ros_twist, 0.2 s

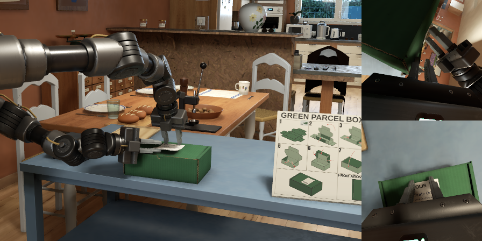R 779 -139 896, 41 21 -89, 46 -89 0, 36. L 680 -167 898, 94 -31 -15, 19 10 98, 14. Base. Camera -313 -1256 1314, 69 69 -22, 71 -71 2

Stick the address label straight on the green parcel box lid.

right_twist: {linear: {x: 0.000, y: 0.000, z: 0.000}, angular: {x: 0.00, y: 0.00, z: 0.00}}
right_gripper: {position: 0.036}
left_twist: {linear: {x: -0.069, y: -0.034, z: 0.004}, angular: {x: 0.00, y: 0.00, z: 0.00}}
left_gripper: {position: 0.014}
cmd_vel: {linear: {x: 0.000, y: 0.000}, angular: {z: 0.00}}
